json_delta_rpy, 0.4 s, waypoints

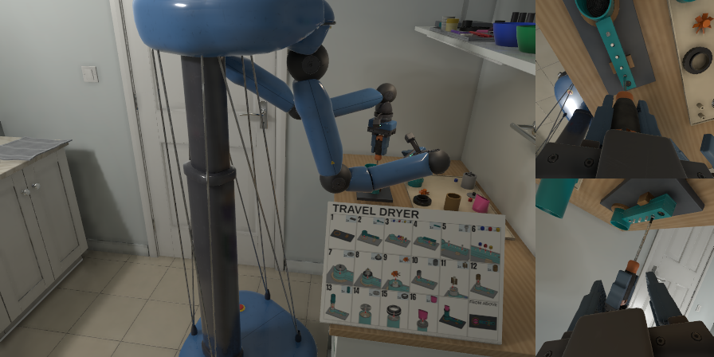R 511 -297 1021, 47 81 -34, -81 26 -52, 56. L 547 -189 1019, 0 0 -100, 11 -99 0, 31. Base. Camera -721 -939 1547, 61 67 -42, 74 -67 0

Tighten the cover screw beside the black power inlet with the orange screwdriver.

{"right": {"position": {"x": 0.8, "y": -0.1, "z": 0.0}, "rotation": {"roll": 0.3, "pitch": 0.4, "yaw": 0.0}}, "left": {"position": {"x": 0.2, "y": 0.0, "z": -1.3}, "rotation": {"roll": 0.2, "pitch": -0.2, "yaw": -54.3}, "grip": 0.00}, "base": {"forward": 0.6, "left": -0.3, "turn_left": 0.0}}
